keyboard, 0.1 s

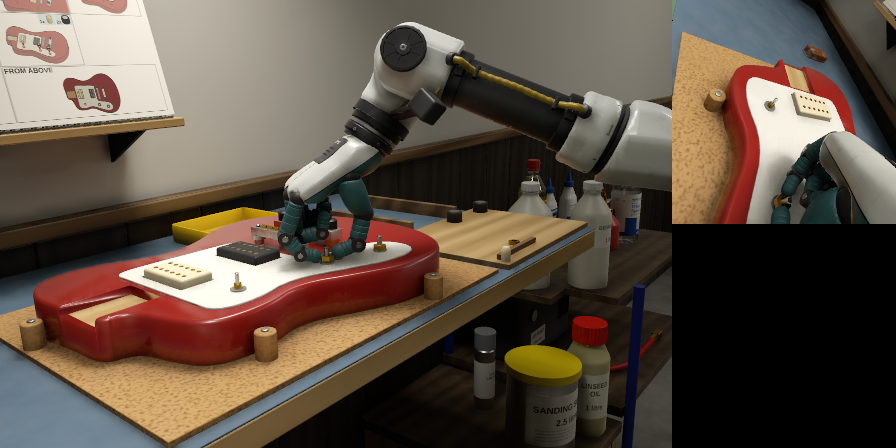R -19 206 664, 0 100 0, -97 0 -23, 4, tips 18 33 106, 18 60 108, 7 45 69, -10 40 63, -21 40 57. Base. Camera 258, -1 24 97, 100 4 0

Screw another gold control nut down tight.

> z4 index 2 0 -1
